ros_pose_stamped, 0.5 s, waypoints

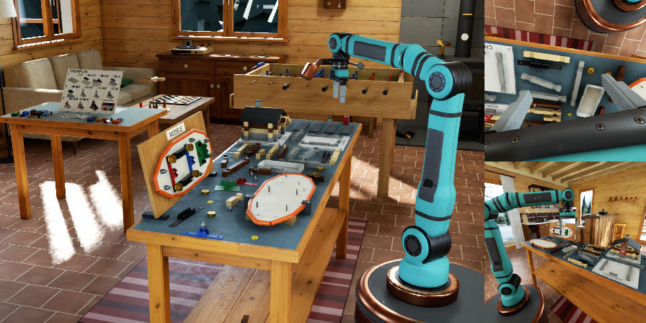R 282 -466 292, -1 0 -100, 4 100 0, 110. Base. Camera 965 1904 735, -11 -95 -28, -99 12 0
pose: {position: {x: 0.2821, y: -0.4664, z: 0.2920}, orientation: {x: -0.020, y: -1.000, z: 0.002, w: 0.004}}
gripper: {position: 0.1100}
base: {forward: 0.0000, left: 0.0000, turn_left: 0.000}

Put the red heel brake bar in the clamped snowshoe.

pose: {position: {x: 0.4264, y: -0.3766, z: 0.2896}, orientation: {x: -0.034, y: -0.999, z: 0.000, w: -0.002}}
base: {forward: 0.0000, left: -0.0001, turn_left: 0.000}
